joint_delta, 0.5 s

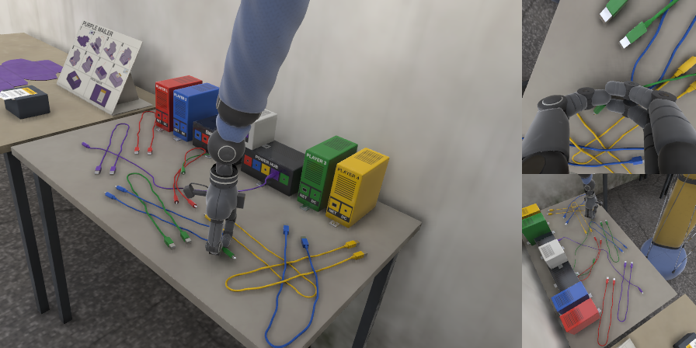R joints 67 99 -121 108 -37 -12 104, 261 -735 22, -1 1 -100, 98 -19 -1, 0, tips 0 -9 158, 15 4 159, -15 7 160. Torso joints 918. Base. Camera -518 -732 673, 86 -9 -50, -4 -99 11

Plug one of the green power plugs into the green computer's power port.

R504530538524455501499500t500505498i500498499m500495497 B500500500
